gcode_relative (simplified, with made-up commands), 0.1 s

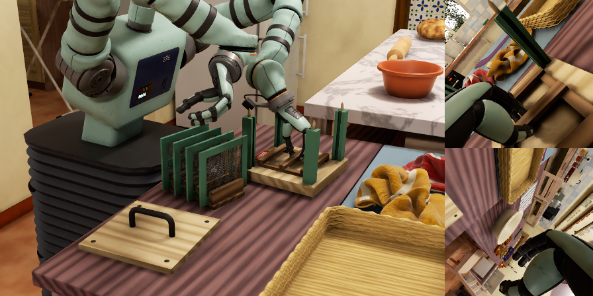R 474 -376 240, -49 -80 -34, 87 -48 -12, 33, tips 12 16 104, 18 62 105, 3 62 105. L 544 -11 43, 2 -2 -100, -99 10 -2, 11, tips 12 -28 104, 18 -51 105, 4 -51 105. Base. Camera 986 -1212 564, -44 82 -37, 88 47 0

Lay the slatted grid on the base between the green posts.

T2 G91 G1 X-0.4 Y-0.1 Z-0.2 A0.0 B0.0 C0.0 S0.0
T2 M100 (thumb) 0.2 7.1 2.3
T2 M100 (index) 0.1 -4.0 1.2
T2 M100 (middle) 0.1 -2.3 0.7
